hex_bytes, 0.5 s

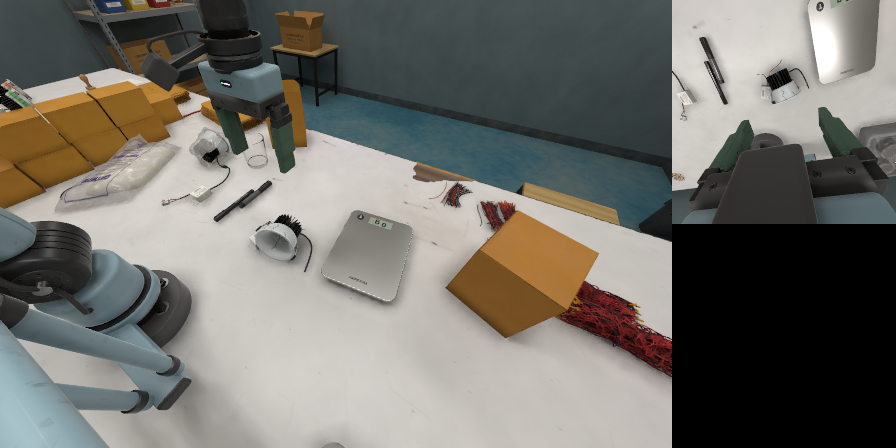R -122 205 328, 0 100 -2, 86 -1 -51, 94. Camera 463, 0 76 65, 100 0 0

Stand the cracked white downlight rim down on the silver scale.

9A373EC346F14AB629105
